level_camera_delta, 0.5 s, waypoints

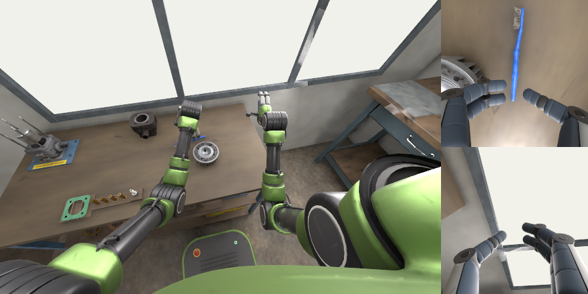R 197 493 630, -1 0 100, 0 -100 0, 25, tips 0 -22 145, 12 21 146, -12 21 146. L -142 654 541, 0 100 0, -35 0 94, 24, tips 0 21 130, 12 -20 130, -12 -20 130. Base. Camera 709, 0 82 57, 100 0 0

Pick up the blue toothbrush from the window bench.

R500500500500500500501t500500500i500500500m500500500 L501556502501500500501t500500500i500500500m500500500 B500500500
